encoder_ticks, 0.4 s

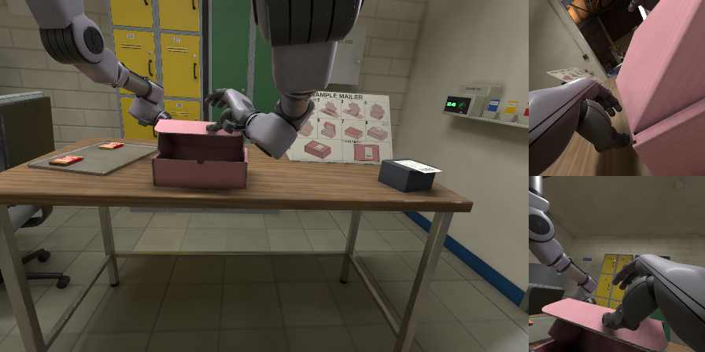R joints -36 11 104 133 -54 -107, 255 -69 1005, 47 79 -39, 51 12 85, 54, tips 15 12 124, 24 81 126, 5 81 125, -14 81 121, -35 82 110. L joints 16 -3 58 61 -77 -94, 429 41 848, -5 -43 -90, -19 89 -42, 40, tips 15 -19 124, 23 -74 126, 5 -74 125, -13 -74 122, -34 -75 110. Torso joints 650. Base. Camera -428 -295 1097, 94 11 -33, 14 -99 6
1643,2168,3227,3566,1433,827,54,15,12,124,24,81,126,5,81,125,-14,81,121,-35,82,110,2226,2012,2703,2747,1176,983,40,15,-19,124,23,-74,126,5,-74,125,-13,-74,122,-34,-75,110,650,0,0,2048

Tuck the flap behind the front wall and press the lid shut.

1664,2144,3180,3553,1410,810,34,16,30,122,22,70,125,5,74,124,-14,76,121,-34,76,110,2204,2011,2734,2744,1171,991,40,15,-19,124,23,-75,125,5,-74,125,-13,-74,122,-34,-75,110,650,0,0,2048
